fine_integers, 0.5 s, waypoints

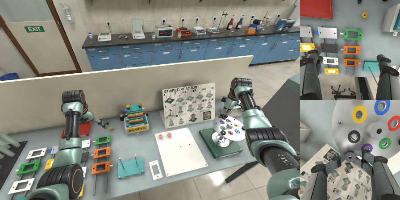R 542 -584 193, 0 0 -100, -70 71 0, 17, tips 0 -18 145, 12 16 146, -12 15 146. L 603 217 203, 0 0 -100, 0 -100 0, 126, tips 0 75 145, 12 -74 147, -12 -74 147. Base. Head -12 42. Camera 136 -20 795, 72 -16 -67, -21 -98 0
54212,-58380,19257,-11949,29033,62,1681,0,-1833,14524,1151,1622,14628,-1152,1494,14629,60290,21728,20270,31406,-4,55,12610,0,7514,14545,1151,-7408,14653,-1152,-7408,14653,0,0,0,-2164,7371

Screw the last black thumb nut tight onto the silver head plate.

53950,-58391,19260,5418,30921,80,154,0,-433,13924,1151,329,14130,-1152,693,14329,60297,21731,20270,31397,-3,53,12610,0,7516,14543,1152,-7410,14652,-1152,-7410,14652,-1,-21,3,-2164,7371
